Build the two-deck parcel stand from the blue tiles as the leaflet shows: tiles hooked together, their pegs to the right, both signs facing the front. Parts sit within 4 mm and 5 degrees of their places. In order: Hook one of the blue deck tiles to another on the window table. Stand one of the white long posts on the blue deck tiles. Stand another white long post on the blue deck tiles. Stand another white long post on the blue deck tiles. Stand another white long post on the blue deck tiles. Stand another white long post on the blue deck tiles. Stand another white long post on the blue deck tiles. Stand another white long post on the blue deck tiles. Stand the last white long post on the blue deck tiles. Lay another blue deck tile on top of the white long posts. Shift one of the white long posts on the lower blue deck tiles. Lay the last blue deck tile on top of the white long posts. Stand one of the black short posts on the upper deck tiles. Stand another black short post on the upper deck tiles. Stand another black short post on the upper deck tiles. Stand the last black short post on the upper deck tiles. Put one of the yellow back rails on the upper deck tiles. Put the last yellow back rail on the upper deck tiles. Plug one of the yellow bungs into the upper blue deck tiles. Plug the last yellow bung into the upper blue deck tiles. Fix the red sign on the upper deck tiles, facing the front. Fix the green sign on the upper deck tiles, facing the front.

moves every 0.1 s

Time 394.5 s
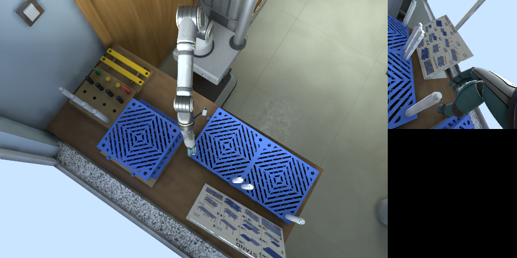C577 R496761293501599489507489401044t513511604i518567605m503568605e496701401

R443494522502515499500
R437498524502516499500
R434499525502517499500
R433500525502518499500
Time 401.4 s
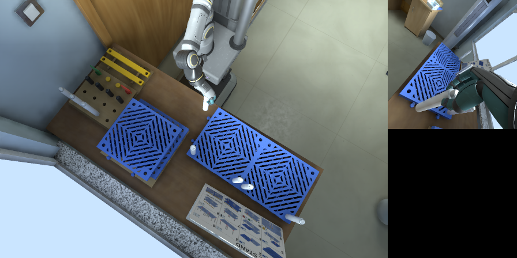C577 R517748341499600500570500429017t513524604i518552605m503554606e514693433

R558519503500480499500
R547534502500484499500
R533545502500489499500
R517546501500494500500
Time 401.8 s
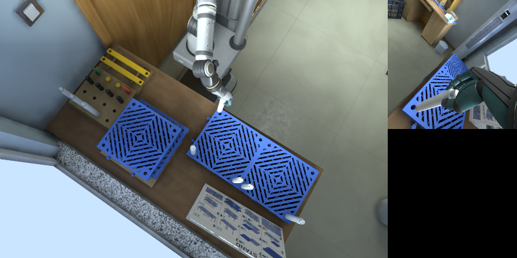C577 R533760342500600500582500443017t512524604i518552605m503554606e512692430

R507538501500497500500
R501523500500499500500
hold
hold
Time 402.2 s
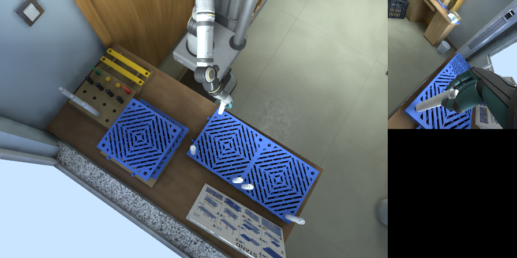C577 R534768342500600500583500444017t512524604i518552605m503554606e510692427

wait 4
R498500500
hold
hold
hold
R500501500
R500503500
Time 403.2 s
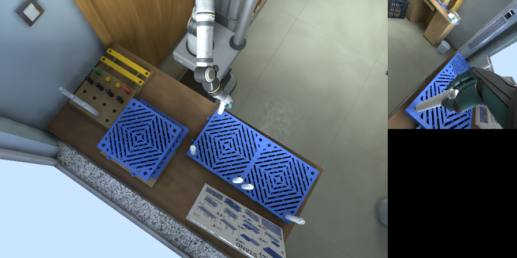C577 R534768342500600500583500444017t512524604i518552605m503554606e510692427

R500508500
R499510500
R499509500
hold
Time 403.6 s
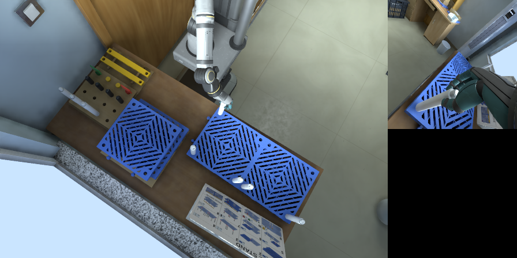C577 R534771342500600500583500444017t512524604i518552605m503554606e509693425

hold
hold
R499502501t502514496i499492497m501493497
R499505502t500505499i500497499m500498499
R499506503t500499500i500501500m500501500
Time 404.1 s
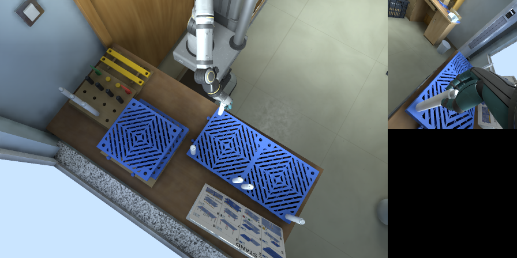C577 R534773342500600500583500444017t513523604i518553605m503554606e509693425

Rt500499500i500501500
R499501501t500498500i500502500m500502500
R499498501t500498500i500502500m500502500
R499487500t500495500i500506500m500507500
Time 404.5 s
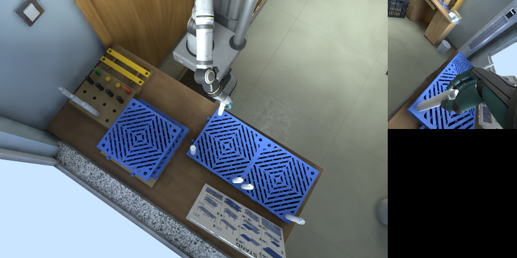C577 R534774343500600500583500444022t512521605i519555605m503556606e509693425

R498474500t500490500i500511500m500511500
R494463500500502500500i499512500m501511499
R486461501500504500500
R470470500499509500500
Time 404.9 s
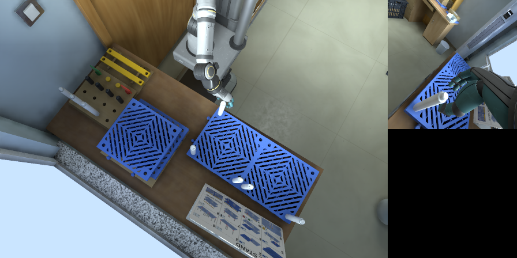C577 R532763343500600500582500443042t512512605i518567605m503568605e512692430

R454483500499514500500m500501500
R440493500499518499500
R433498501499521499500
R430499500498522500500
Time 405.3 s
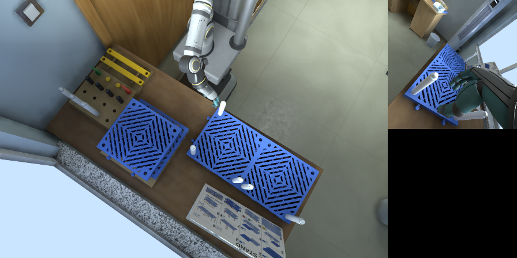C577 R515759343500600498569498428045t512511605i518568605m503569605e513692433

R430500501498523501500
R431500500498523501500
R431500501498524500500
R432500500498524500500
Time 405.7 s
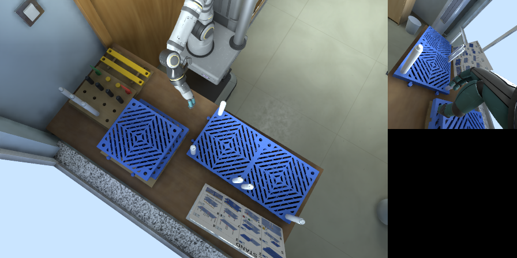C577 R491759342500600496547496412045t512511605i518568605m503569605e512692432

R432500501498524500500
R434500500498524501500
R434500501498524501500
R435500500498524501500
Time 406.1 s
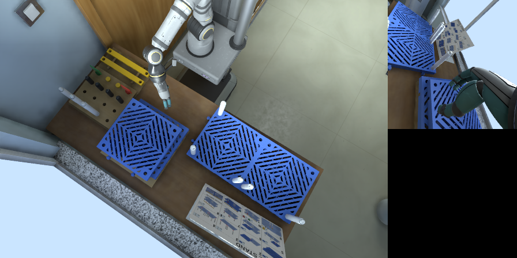C577 R470759342498600494523495403045t512511605i518568605m503569605e507692429

R435500500498524501500
R435500500498524501500
R435500500498524500500
R435500500498524500500
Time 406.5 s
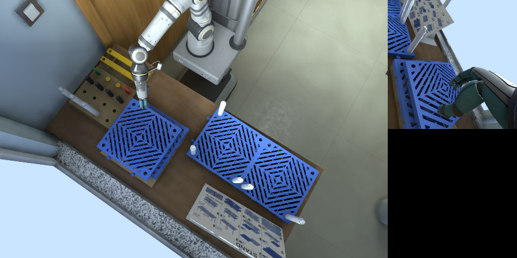C577 R445759342496600493491492401045t512511605i518568605m503569605e500693425

R435500500498524500500
R435499500498524501500
R434499500498525501500
R433500500497525501500
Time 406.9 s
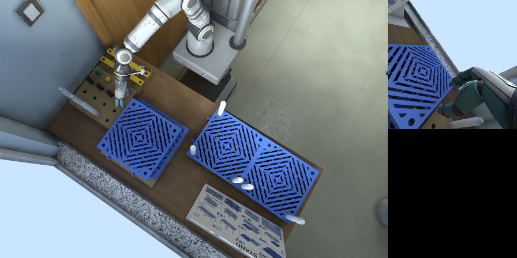C577 R423759342494600492463490407045t512511605i518568605m503569605e491696419

R432500500497524501500
R431500499498523501500
R431500499498523501500
R431500499498523501500
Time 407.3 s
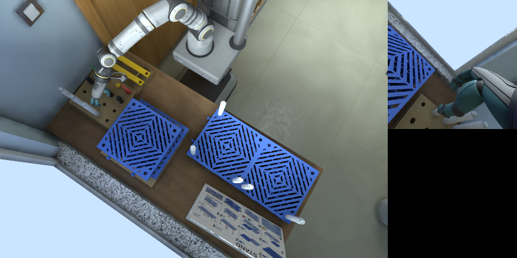C577 R399759342492599492439488422045t512511605i518568605m503569605e480702412

R433502499498522501500
R441510499498519501500
R453520498498515501500
R470527499499509501500
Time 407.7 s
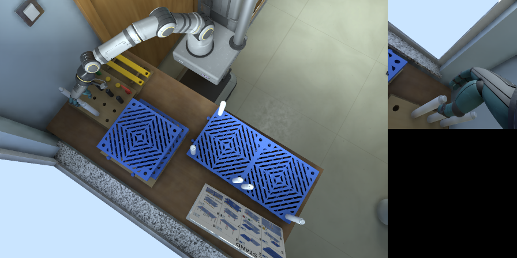C577 R378762342490599492422487438045t512511605i518568605m503569605e469714403

R485529499499505501500
R495521499
hold
hold
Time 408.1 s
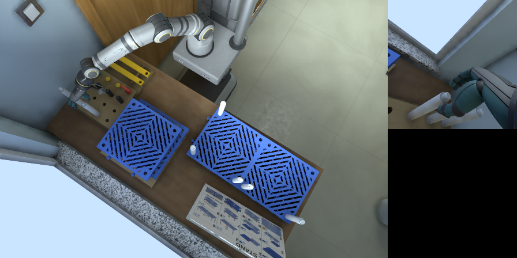C577 R374770341489599492420486442045t512511605i518568605m503569605e466717401

hold
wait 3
R501500500
hold
hold
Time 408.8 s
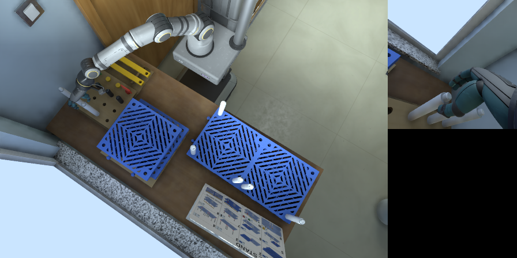C577 R374770341489599491420486442045t512511605i518568605m503569605e466717401

hold
R500506501t500503500i500497500m500497500
R500511501t500509500i500492500m500492500
R500515501t500512500i500488500m500488500
R500514501t500512500i500488500m500488500
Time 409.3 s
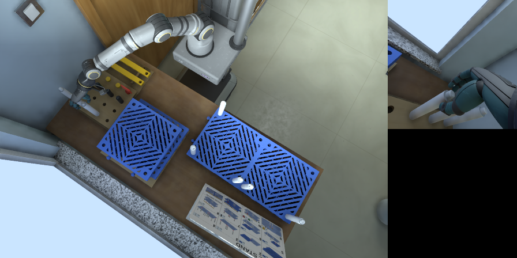C577 R374773341489599492420486442031t512517605i518561605m503562605e466717401

R500510501t500505500i500494500m500494500
Rt501509498i500494499m500497499
Rt503522492i499486495m500494497
Rt504534483i499478490m501489495
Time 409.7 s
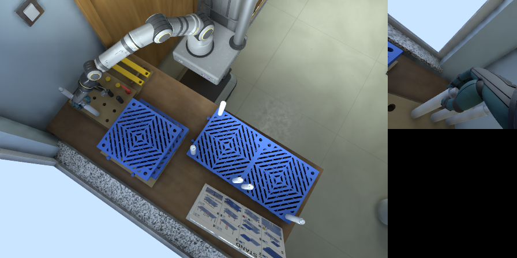C577 R374775342489599491420486442018t513524604i518555605m503556605e466718401

Rt504533483i499477490m501488495
Rt504533483i500476489m501487495
hold
R500497500t504531484
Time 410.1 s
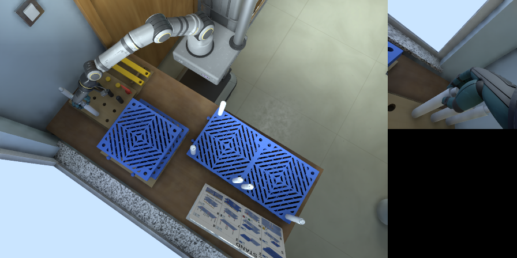C577 R374775342489599492420486442016t513526604i517555605m503556605e466718401

R500487500t503530485i500477490
R500472500t503528486i500479491m501488495
R500454500t502527488i501480492m501489496
R503443500t502527488m501490496
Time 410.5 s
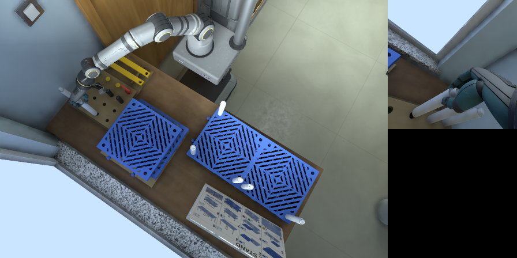C577 R374768342489599491420486442016t513525604i516555605m503555605e467717401

R512442498500498500500t501526489i501481493
R524449496500496500500i500482493
R541465493501493500500t501525490i499483494m500491497
R554480491501491500500t502525490i498485494
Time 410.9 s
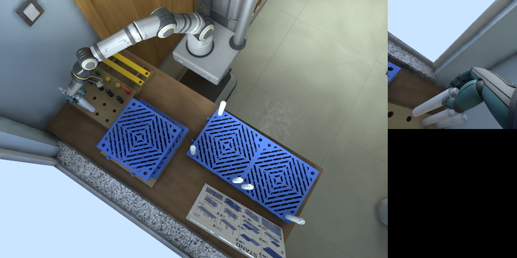C577 R381750341489599491422486439016t512525604i519553605m504555605e472711403

R564492489501490500500t503524491
R567497488500489499500t504523491i498486495
R569499488500489499500m501491497
R568500488500489499500
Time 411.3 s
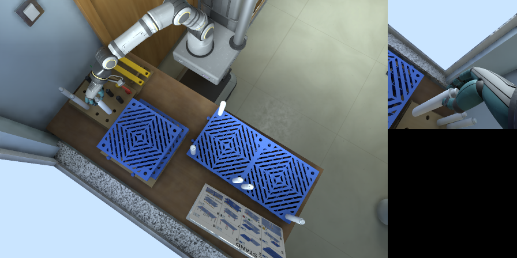C577 R401748337489599490429486431017t512525604i518553605m503555605e486700410

R568500489501489499500
R568500488501488499500
R568499488501488499500
R567500488501488499500
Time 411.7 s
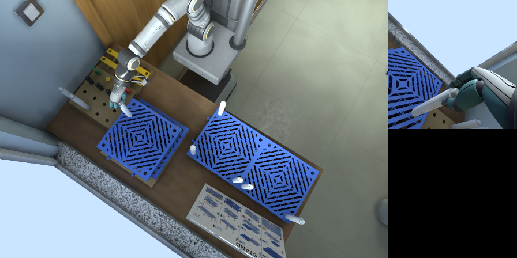C577 R427748333491599489441486421017t512525604i517554605m503555605e497695418

R567500488501488499500
R567500488501488499500
R568499488500488499500
R568499488500488500500
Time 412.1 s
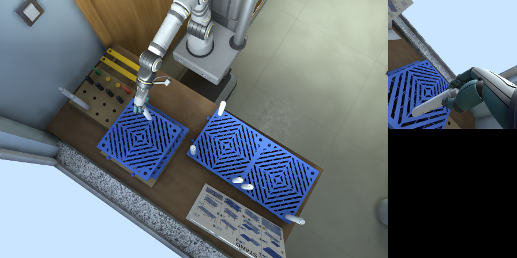C577 R451748329493599489453487413017t512525604i517554605m503555605e503693425

R567499488500489500500
R567500488501488499500
R567500488501488499500
R567500488501488499500
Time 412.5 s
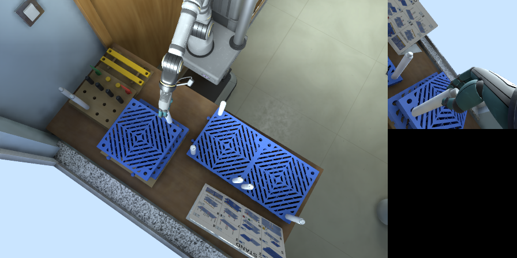C577 R475748325495599488465487407017t512525604i517554605m503555605e507692430

R567499488500488499500
R567500488500488499500
R567500488500488499500
R567500488500488500500
